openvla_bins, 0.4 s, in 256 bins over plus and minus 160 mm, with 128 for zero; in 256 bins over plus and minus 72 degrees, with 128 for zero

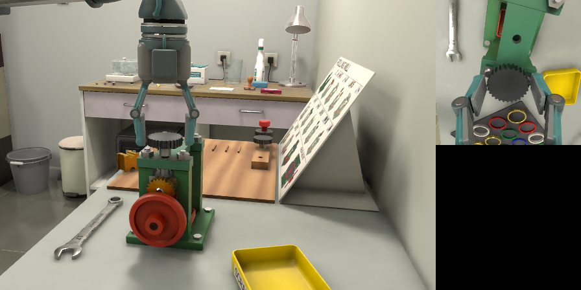R -78 -13 602, -3 96 28, 99 -1 12, 57. Base. Camera 336, 3 -96 -28

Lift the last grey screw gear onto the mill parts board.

128 128 128 126 196 148 153 128 128 128
